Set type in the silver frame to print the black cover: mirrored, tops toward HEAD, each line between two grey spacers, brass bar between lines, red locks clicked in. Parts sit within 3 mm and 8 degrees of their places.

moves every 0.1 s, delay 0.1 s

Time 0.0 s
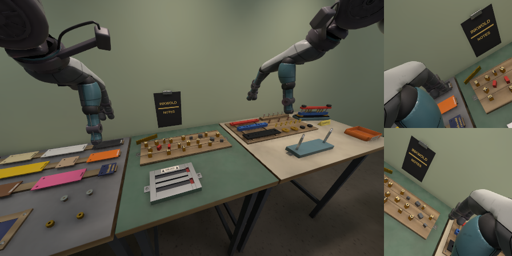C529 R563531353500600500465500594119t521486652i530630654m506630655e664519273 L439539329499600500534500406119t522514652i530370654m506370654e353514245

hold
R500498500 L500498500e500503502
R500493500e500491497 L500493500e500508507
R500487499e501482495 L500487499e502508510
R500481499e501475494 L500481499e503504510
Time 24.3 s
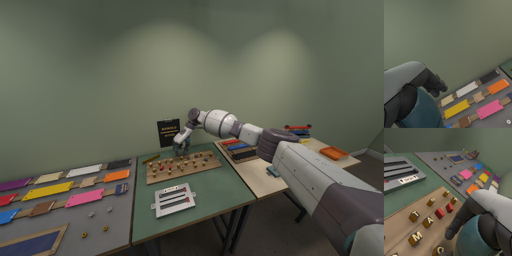C529 R485633411496600497415495447012t521535654i523581655m509554593e578572347 L373529298499600500534500406119t522514652i530370654m506370654e335537189

R499503500
R500506500
R500510500500500499500
R500511500
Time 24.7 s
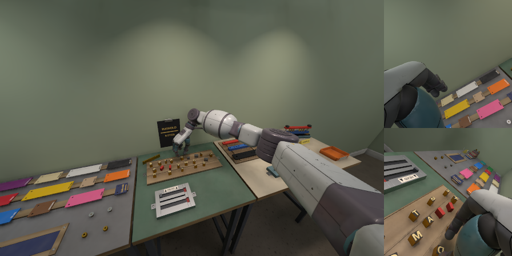C529 R485633411496600497415495447012t521535654i523581655m509554593e578573347 L373529298499600500534500406119t522514652i530370654m506370654e335537188

R500511500
R500510500
R500508500
R500506499
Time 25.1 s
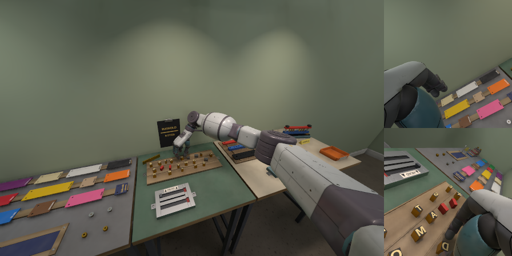C529 R485638411497600497415496447012t521535654i523581655m509554593e577575347 L373529298499600500534500406119t522514652i530370654m506370654e335537188

hold
hold
hold
Rt500505499i500497500
Rt500506499i500496500
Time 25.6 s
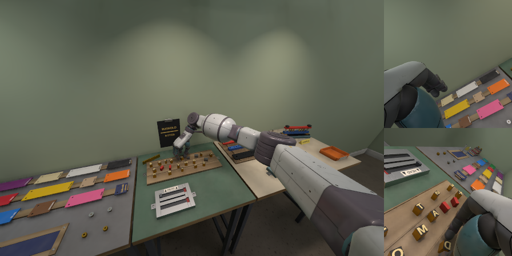C529 R485640411497600497415496447012t521535654i523581655m509554593e577575346 L373529298499600500534500406119t522514652i530370654m506370654e335537188

Rt500506500i500495500
Ri500495500
Rt500503500i500495500
Rt500501500i500499500
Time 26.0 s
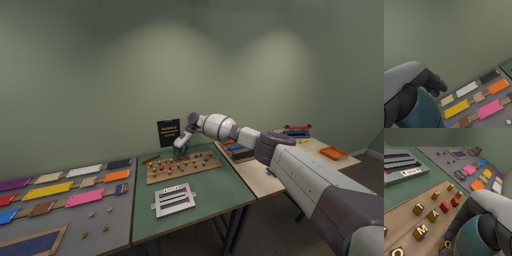C529 R485640411497600497415496447004t521541653i524576655m509554593e577575346 L373529298499600500534500406119t522514652i530370654m506370654e335537188

Rt500503499i500497499m500500498
Rm500500496
R500498500t501505499i501495499
R500493500m500500496e503493501
R500486500501501500500m500500497
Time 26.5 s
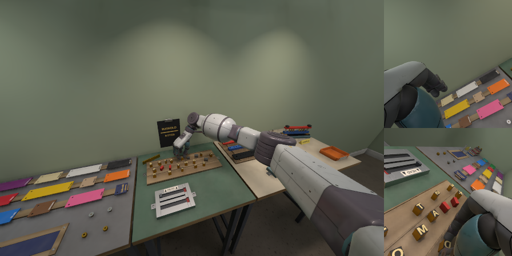C529 R485640411497600497415496447003t521541653i524575655m509555590e577575346 L373529298499600500534500406119t522514652i530370654m506370654e335537188

R500479499501502500500m500500497
R499478494500506500500
R496483486500512499500
R494491476501520498500
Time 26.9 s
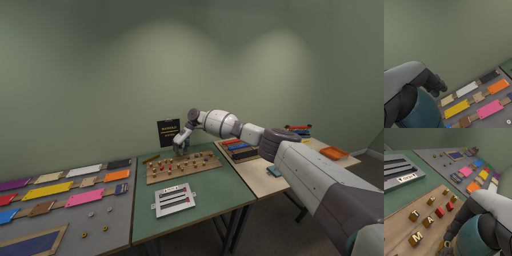C529 R485633410497600498414497449003t522541653i524575655m509555586e581571346 L373529298499600500534500406119t522514652i530370654m506370654e335537188

R491496466501529498500e547492487
R491499461501533499500e547484487
R491499462500532500500e539481488
R491499465500530500500
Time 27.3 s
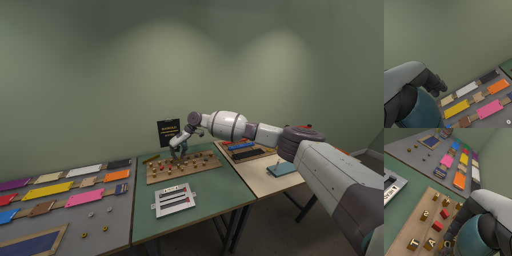C529 R482630399500600499402500480003t522541653i524575655m509555586e598567342 L373529298499600500534500406119t522514652i530370654m506370654e335537188

R491500467500528500500
R491501468500527499500e515496494
R491501468500527499500e509512494
R491500467499529498500e502524495
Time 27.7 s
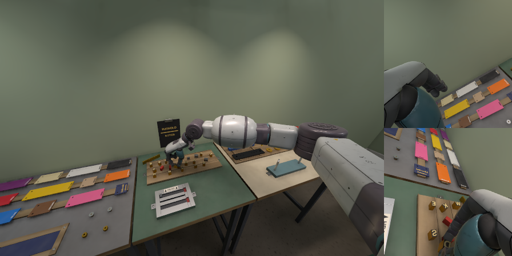C529 R477630384502600499404502527003t522541653i524575655m509555586e607562339 L373530298499600500534500406119t522514652i530370654m506370654e335537188

R491499466499531498500e496522498
R489499464499533498500e488514503
R488500460499535498500
R488501459499537498500
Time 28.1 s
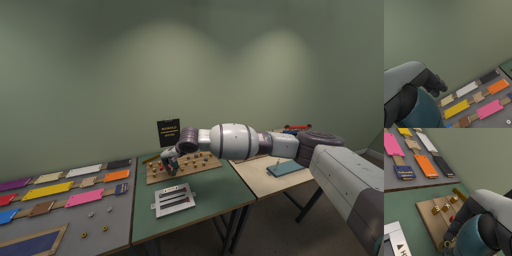C529 R474630371504600497421505561003t522541653i524575655m509555586e606570338 L373529298499600500534500406119t522514652i530370654m506370654e335537188

R489503460499536498500
R490504464499532498500e461516510
R493506473499525498500e466513508
R495506482499517498500e475510505
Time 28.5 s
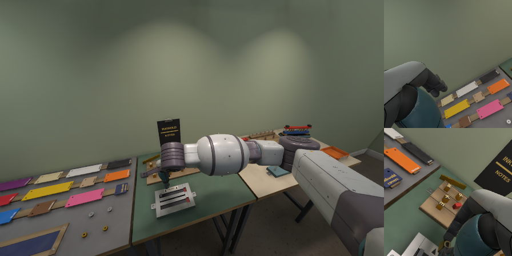C529 R469631352501600492466508594003t522541653i524575655m509555586e593578341 L373529298499600500534500406119t522514652i530370654m506370654e335537189

R498505490499508498500
R499502496499503499500
hold
R500501500500500499500
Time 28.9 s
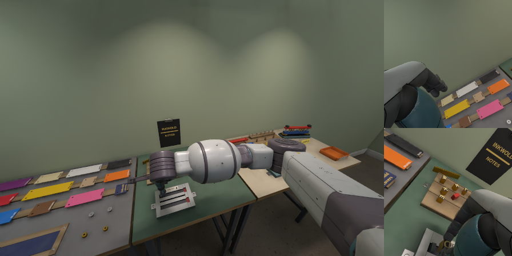C529 R467632347501600491481509598003t522541653i524575655m509555586e586581343 L373529298499600500534500406119t522514652i530370654m506370654e335537188

hold
hold
R501504501499501500500
R501508501498503500500
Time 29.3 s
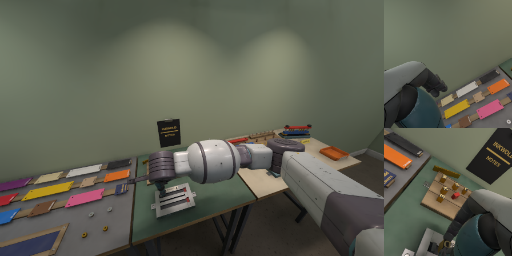C529 R467633347502600491481509598003t522541653i524575655m509555586e586581343 L373529298499600500534500406119t522514652i530370654m506370654e335537188

R501509500
R500507500
R500506501
R500505502
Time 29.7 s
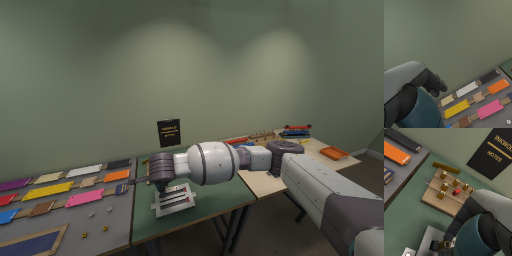C529 R468636347502599489484511598003t522541653i524575655m509555586e586583342 L373529298499600500534500406119t522514652i530370654m506370654e335537188

R500503502
R500503501501500500500
R500503499504500501500
R501503497507500502500
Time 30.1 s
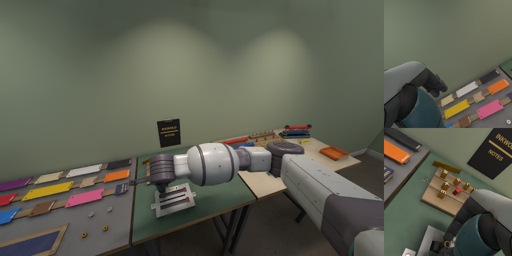C529 R467638348502599490484510598003t522541654i524575655m509555586e586583342 L373529298499600500534500406119t522514652i530370654m506370654e335537188

R501504497509500503500
R501504496509500503500e502502499
R499502497
R497501498
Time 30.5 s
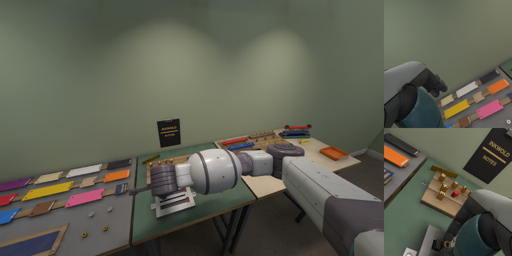C529 R468639348499600499484500599003t522541654i524575655m509555586e587585341 L373529298499600500534500406119t522514652i530370654m506370654e335537189

R496501499500500500500
R497501499
hold
hold
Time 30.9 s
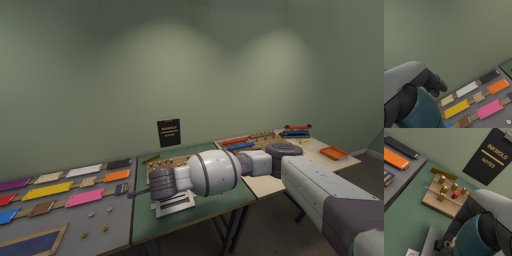C529 R467639347498600503484497599003t521542653i524575655m509555586e586585341 L373529298499600500534500406119t522514652i530370654m506370654e335537188

hold
Rt501502499i500498499
Rt499500500i500499500
Rt500499500i500501500
hold
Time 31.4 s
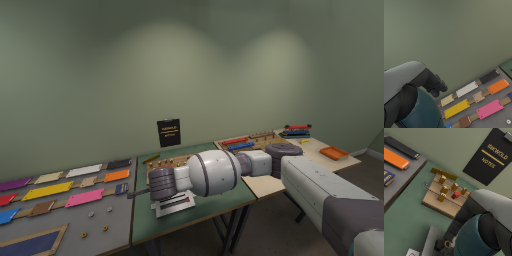C529 R467639347498600502484497599003t521542653i524576655m509555586e586585341 L373529298499600500534500406119t522514652i530370654m506370654e335537189

Rt500498500i500501500
Rt500497500
Rt500493500i499505499
Rt501491500i499506499m500500503
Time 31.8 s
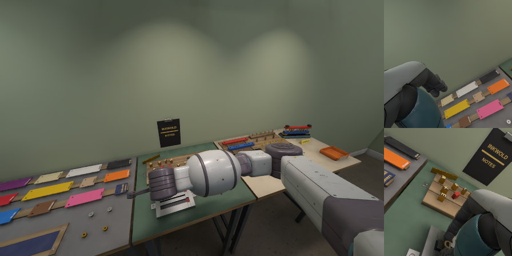C529 R466639347498600502484497599004t521541653i524577656m509555586e586585341 L373529298499600500534500406119t522514652i530370654m506370654e335537188

R500501500t501492500i499504499m500499504
Rt501496500i500501500m500499504
R500498500t500501500m500500503
R500494500i500501500m500501503
